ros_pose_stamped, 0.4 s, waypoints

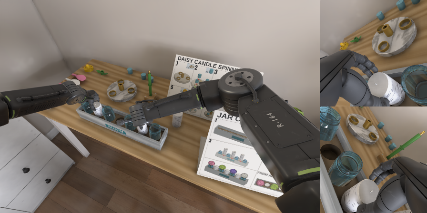R 533 39 116, 0 0 -100, 100 1 0, 47, tips 14 7 105, 20 67 106, 5 67 106, -9 36 47, -18 35 43. L 660 267 116, 0 -2 -100, -100 -1 0, 48, tips 12 -9 105, 21 -69 106, 6 -69 106, -9 -36 47, -18 -35 42. Base. Head -6 49. Camera 133 -6 675, 65 -7 -76, -10 -99 0
right_pose: {position: {x: 0.5325, y: 0.0392, z: 0.1164}, orientation: {x: -0.704, y: -0.710, z: -0.002, w: 0.001}}
right_gripper: {position: 0.0473}
right_thumb: {thumb_x: 0.0136, thumb_y: 0.0074, thumb_z: 0.1047}
right_index: {index_x: 0.0201, index_y: 0.0673, index_z: 0.1056}
right_middle: {middle_x: 0.0052, middle_y: 0.0672, middle_z: 0.1057}
right_ring: {ring_x: -0.0086, ring_y: 0.0359, ring_z: 0.0471}
right_little: {little_x: -0.0182, little_y: 0.0349, little_z: 0.0427}
left_pose: {position: {x: 0.6603, y: 0.2671, z: 0.1160}, orientation: {x: 0.709, y: -0.705, z: 0.009, w: 0.008}}
left_gripper: {position: 0.0476}
left_thumb: {thumb_x: 0.0124, thumb_y: -0.0087, thumb_z: 0.1046}
left_index: {index_x: 0.0205, index_y: -0.0693, index_z: 0.1055}
left_middle: {middle_x: 0.0055, middle_y: -0.0685, middle_z: 0.1055}
left_ring: {ring_x: -0.0085, ring_y: -0.0365, ring_z: 0.0471}
left_little: {little_x: -0.0184, little_y: -0.0353, little_z: 0.0424}
base: {forward: 0.0000, left: 0.0000, turn_left: 0.000}
head: {pan: -0.100, tilt: 0.854}

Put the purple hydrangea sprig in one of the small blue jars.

right_pose: {position: {x: 0.5350, y: -0.0225, z: 0.1977}, orientation: {x: -0.709, y: -0.705, z: 0.000, w: -0.002}}
right_gripper: {position: 0.0806}
right_thumb: {thumb_x: 0.0124, thumb_y: -0.0093, thumb_z: 0.1039}
right_index: {index_x: 0.0201, index_y: 0.0852, index_z: 0.1058}
right_middle: {middle_x: 0.0053, middle_y: 0.0885, middle_z: 0.1058}
right_ring: {ring_x: -0.0086, ring_y: 0.0345, ring_z: 0.0538}
right_little: {little_x: -0.0183, little_y: 0.0329, little_z: 0.0481}
left_pose: {position: {x: 0.6422, y: 0.1816, z: 0.1527}, orientation: {x: 0.662, y: -0.749, z: 0.007, w: 0.006}}
left_gripper: {position: 0.0749}
left_thumb: {thumb_x: 0.0124, thumb_y: 0.0050, thumb_z: 0.1047}
left_index: {index_x: 0.0196, index_y: -0.0830, index_z: 0.1055}
left_middle: {middle_x: 0.0055, middle_y: -0.0828, middle_z: 0.1056}
left_ring: {ring_x: -0.0085, ring_y: -0.0350, ring_z: 0.0529}
left_little: {little_x: -0.0186, little_y: -0.0334, little_z: 0.0463}
base: {forward: -0.0001, left: -0.0005, turn_left: 0.000}
head: {pan: -0.098, tilt: 0.854}
